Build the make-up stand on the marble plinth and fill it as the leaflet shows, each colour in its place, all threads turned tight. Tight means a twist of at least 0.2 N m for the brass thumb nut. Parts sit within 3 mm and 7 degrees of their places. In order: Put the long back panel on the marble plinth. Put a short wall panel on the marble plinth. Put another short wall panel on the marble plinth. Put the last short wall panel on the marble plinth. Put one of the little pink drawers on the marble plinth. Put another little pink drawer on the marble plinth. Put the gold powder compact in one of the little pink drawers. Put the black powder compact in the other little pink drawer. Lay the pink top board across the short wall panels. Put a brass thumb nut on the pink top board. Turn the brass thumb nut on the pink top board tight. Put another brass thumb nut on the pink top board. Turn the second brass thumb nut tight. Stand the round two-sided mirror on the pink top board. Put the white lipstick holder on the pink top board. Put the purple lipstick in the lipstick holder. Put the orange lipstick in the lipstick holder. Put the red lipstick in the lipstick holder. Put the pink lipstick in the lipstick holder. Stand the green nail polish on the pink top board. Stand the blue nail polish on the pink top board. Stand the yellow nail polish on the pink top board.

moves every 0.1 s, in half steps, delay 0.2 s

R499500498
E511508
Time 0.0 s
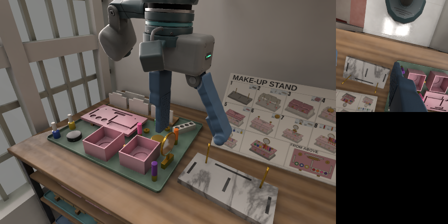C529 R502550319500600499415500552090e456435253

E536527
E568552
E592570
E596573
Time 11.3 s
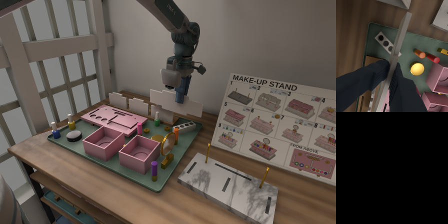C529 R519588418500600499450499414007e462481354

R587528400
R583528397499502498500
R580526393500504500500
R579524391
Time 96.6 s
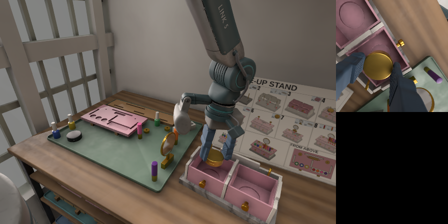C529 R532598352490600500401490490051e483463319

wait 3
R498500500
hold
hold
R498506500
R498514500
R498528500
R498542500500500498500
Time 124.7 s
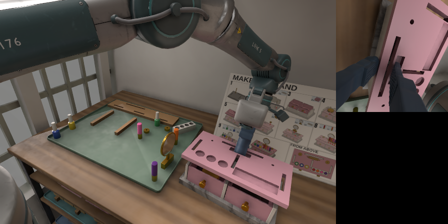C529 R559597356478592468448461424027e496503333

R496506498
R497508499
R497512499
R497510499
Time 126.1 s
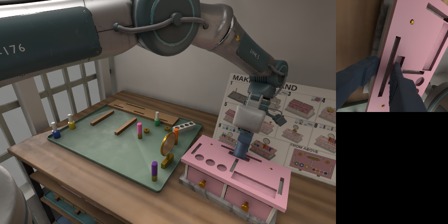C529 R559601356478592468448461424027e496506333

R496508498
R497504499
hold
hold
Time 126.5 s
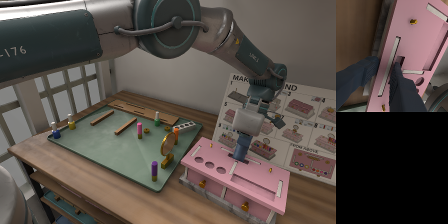C529 R558603356478592468448461424027e496507333

R497502499500500500510
R497502499500500500507
hold
hold
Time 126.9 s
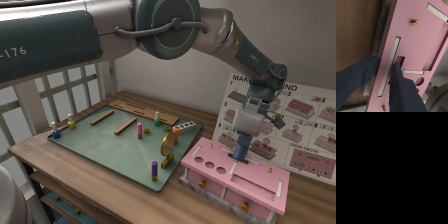C529 R559603356478592468448461424029e497507333

R497500499
R497494499
R493480505502498499500
R485460513503494498500
R466452528505486497500
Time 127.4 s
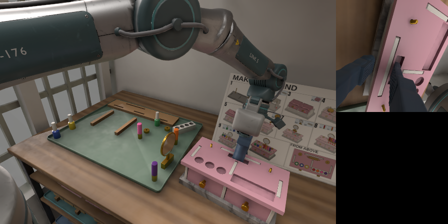C529 R558603356478592468448461424034e497508333

R438456548507476496500
R413470565510466494500
R397484575514460492500
R391498578515458495500
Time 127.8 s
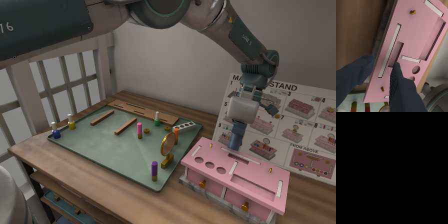C529 R553595362482593469454464418034e491494336

R389508579516456496500
R390514580516456497500
R390516581518458498500
R390520581518458502500
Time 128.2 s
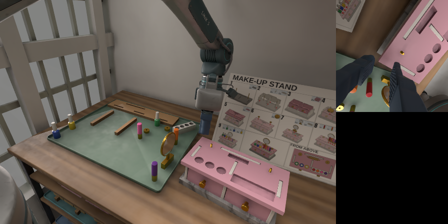C529 R532594378495597475479475406034e476477342

R390524578518458503500
R390532578518458502500
R394538576518460504500
R401550570515462505500
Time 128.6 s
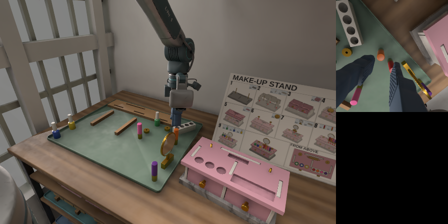C529 R510597394501599486509486401034e463470348

R415566561513468505500
R437572547511476504500
R461562528507484503500
R482540512
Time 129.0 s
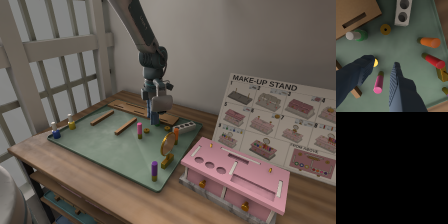C529 R490607409502600497535496406034e455472356

R494520504
hold
hold
hold
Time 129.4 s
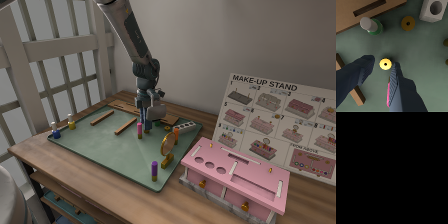C529 R484616413501600500542499409034e454478361

hold
hold
R501500498
R503500499
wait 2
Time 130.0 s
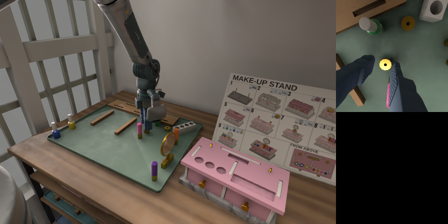C529 R485616413500600500542500409034e454478361

hold
R497508497
R497516497
R495526496
R496532498
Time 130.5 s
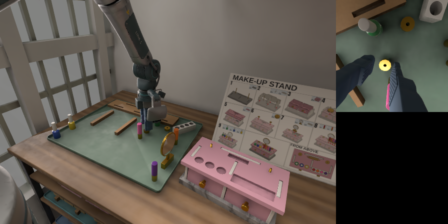C529 R485617413500600500541500409034e454478361

R496530498499498502500
R498520499
R498510499
hold
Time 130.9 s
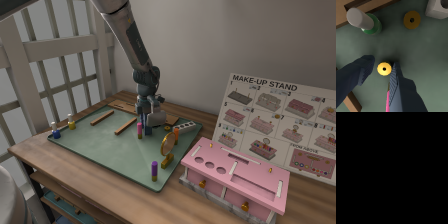C529 R484622412500600500542500409034e455482362

hold
R500500500501500498466
hold
hold
R499502497
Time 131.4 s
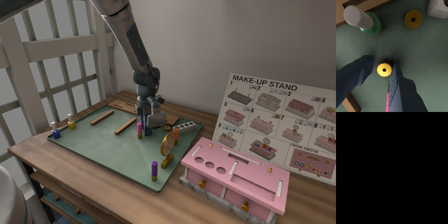C529 R484623413500600500542500409034e455483363

hold
hold
hold
hold
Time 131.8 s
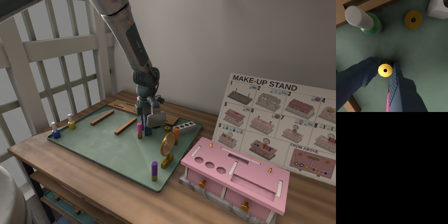C529 R484623413500600500542500409024e455483363

R499492497
R501478498
R505450494
R513426486500502500500
R529410472500504500500
R548410458499504502500
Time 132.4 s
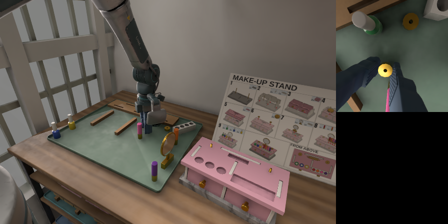C529 R485619412500600500542500409024e455479361

R569422441499506502500
R582436429500506500500
R589454421498508499500
R593464420499508497500
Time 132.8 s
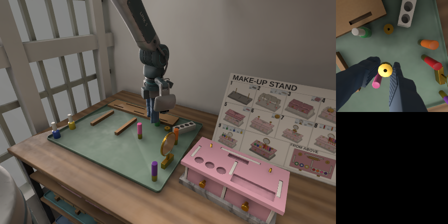C529 R494601405500600500539500408024e456467351

R595474420499508497500
R596480417499508497500
R597486417498508499500
R597494418499508497500
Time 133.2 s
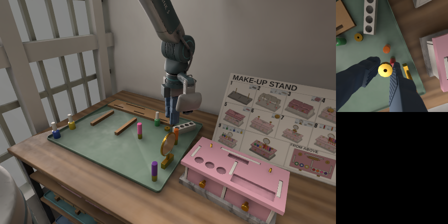C529 R512593389500600501535500406024e464462339

R592506422499508497500
R582518428499506497500
R558524447499504497500
R535522467
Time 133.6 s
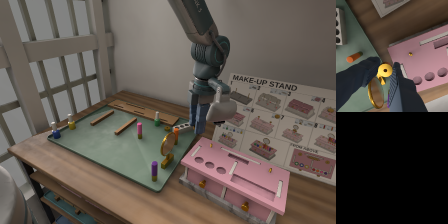C529 R530591374501600500530500405024e474463330

R515514486501502498500
hold
hold
hold
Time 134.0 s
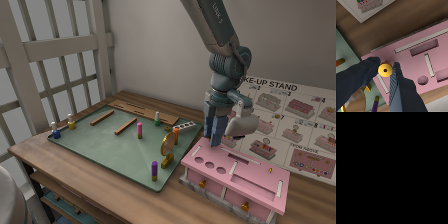C529 R541595365501600500527499404024e480467327

hold
hold
R496500501
hold
hold
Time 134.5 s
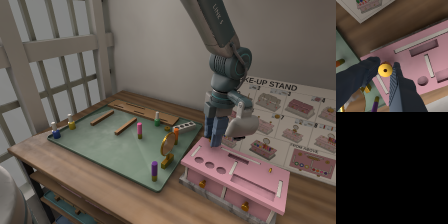C529 R541595365501600500527500404024e480467327

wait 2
R498504499
R498508499
R498512499
R498512499
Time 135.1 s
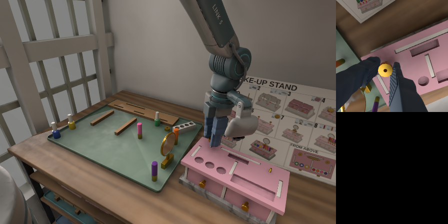C529 R541596365501600500527500404024e480467327

R498514499
R498514499
R496514499
R496510499
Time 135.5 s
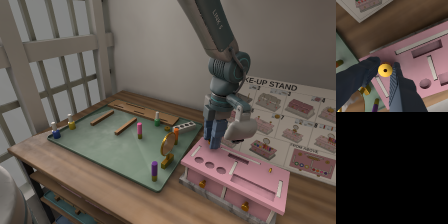C529 R541598365501600500527500404024e481469328

R496506499
hold
hold
R492504498500548500500
R488504499500598500500
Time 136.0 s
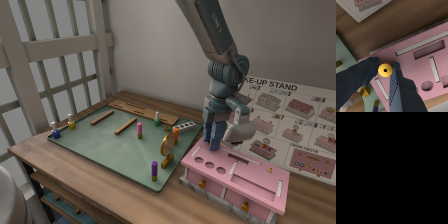C529 R541600365501600500527500404024e481470328

R484504499500624500500
R484504503500624500500
R485504506500626500500
R488504508501626502500
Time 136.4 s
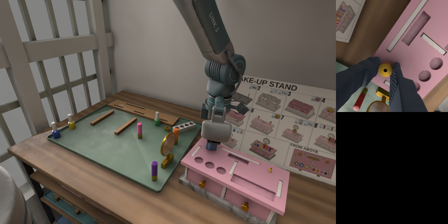C529 R539600365502600499464499407024e480469329

R491504511503626500500
R493504512503626500500
R496504514502626501500
R499504512502626500500
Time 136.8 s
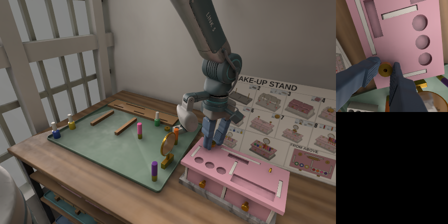C529 R537600367501600497405500469024e480469330

R502504512502626500500
R505504511502626500500
R507502510502626499500
R509502508502626499500
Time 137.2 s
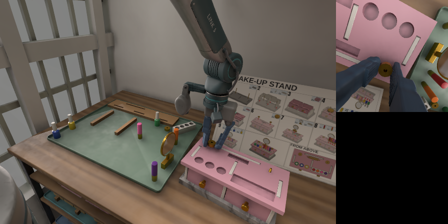C529 R537600370498600498415500553024e480471331

R512502505501626498500
R513502502501626498500
R513502499500626498500
R512502496500624498500
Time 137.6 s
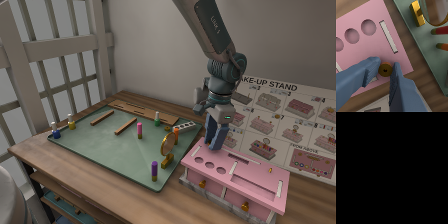C529 R539600371497600499487500599024e481473332

R511502492500624498500
R509502490501626497500
R506502488499626498500
R505502485498624499500
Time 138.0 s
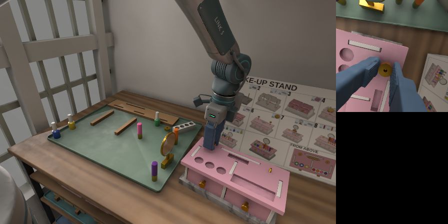C529 R542600371498600501560500580024e482473331

R501502485498624499500
R498502485500624500500
R495502486500622500500
R494502487498614500500
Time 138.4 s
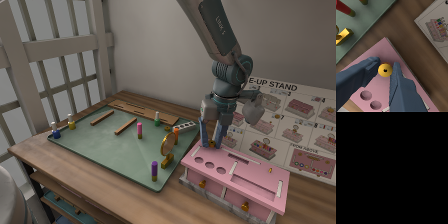C529 R543600368500600502600500505024e483472329

R494502491498574501500
hold
R497502497500504500500
hold
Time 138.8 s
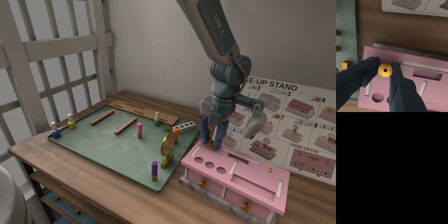C529 R542600366501600501576500435024e482471328

hold
R499500498
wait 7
R499500498500500500510
R499500498500500500508
hold
hold
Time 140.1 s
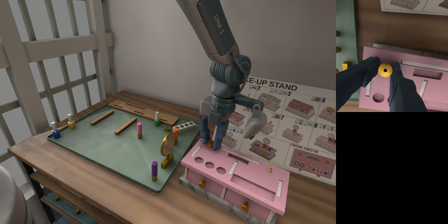C529 R542600366502600501575499434024e482471328

R498500501500488500500
R503500503500446500500
R506500508498402501500
R505502511498380501500
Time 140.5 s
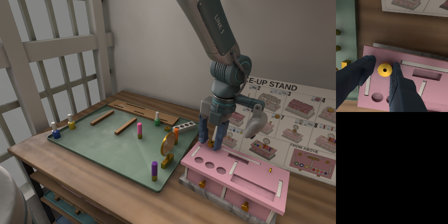C529 R543600366501600501579499439032e482471328

R499502513498376501500
R494500513498374500500
R493500514498374500500
R490500514500376500500
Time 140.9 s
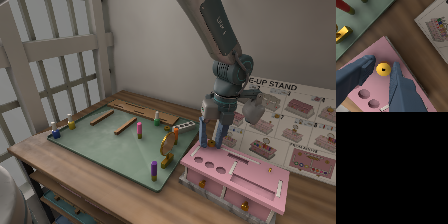C529 R544600369500600500598500518032e483473330

R487500511500376500500
R483500506500376500500
R483502504500376500500
R483500501500376500500
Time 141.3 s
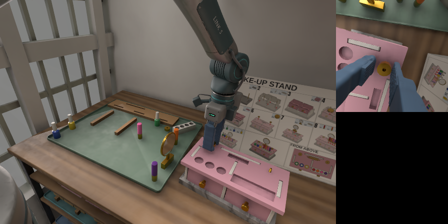C529 R542600371500600499549501587032e482473331

R483500497500374500500
R482500493500374500500
R484502491500376500500
R486500488500376500500
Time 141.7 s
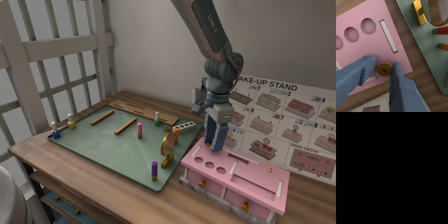C529 R539600371500600499464501593032e480472332

R490500487500376500500
R494500485500374500500
R495502485500374500500
R499500484498376500500
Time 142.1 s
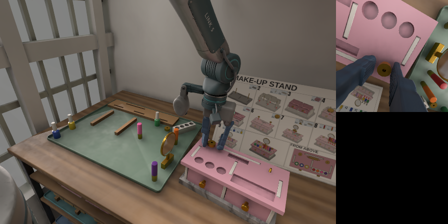C529 R537600369501600500409501542032e479470331

R502500482498376500500
R506500485500376500500
R507502486500376500500
R510502490498376499500
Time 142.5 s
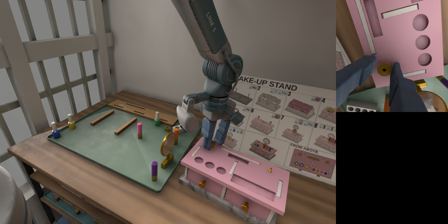C529 R537600366500600500415500447032e480469329

R512500493499374498500
R513500498500374500500
R511502503500386500487
R506502504500430498500
